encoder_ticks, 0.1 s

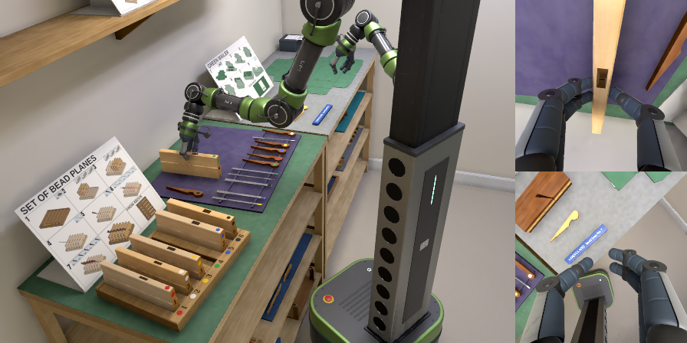R joints 18 -1 120 43 -101 91, 503 -270 219, 34 -6 -94, -18 -98 0, 22, tips 0 -20 146, 12 19 147, -12 19 147. L joints 23 17 78 -39 -91 -78, 542 491 99, 20 7 -98, -54 84 -5, 16, tips 0 16 144, 12 -16 146, -12 -16 146. Torso joints 830. Base. Camera -811 1113 972, 69 -47 -55, -61 -79 -8
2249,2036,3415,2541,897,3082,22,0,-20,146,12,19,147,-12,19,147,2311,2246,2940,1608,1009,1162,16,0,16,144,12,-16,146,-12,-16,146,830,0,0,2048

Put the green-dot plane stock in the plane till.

2250,2035,3415,2541,897,3082,22,0,-20,146,12,19,146,-12,19,146,2311,2253,3029,1603,935,1102,1,0,-4,135,12,0,140,-12,0,140,830,0,0,2048
